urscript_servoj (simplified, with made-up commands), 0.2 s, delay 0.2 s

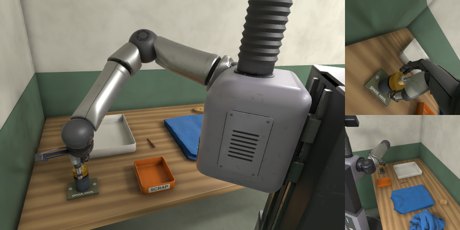R joints 108 6 51 99 77 79 -36, 476 -2 82, 0 0 -100, 65 -76 0, 54, tips 13 6 104, 20 73 105, 6 73 105, -9 34 55. Torso joints 814. Base. Camera 68 414 526, 27 -86 -43, -94 -33 7
servoj([1.8763, 0.0985, 0.8859, 1.7348, 1.3507, 1.3870, -0.6336])
rq_move(84)
set_thumb([0.013, 0.006, 0.104])
set_index([0.020, 0.073, 0.105])
set_middle([0.006, 0.073, 0.105])
set_ring([-0.009, 0.034, 0.055])
set_torso([0.814])
set_base([0.000, 0.000, 0.0000])

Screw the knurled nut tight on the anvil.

servoj([2.0232, 0.3319, 0.7036, 2.0220, 0.7999, 0.7938, -1.1960])
set_torso([0.813])
set_base([0.000, 0.000, 0.0002])
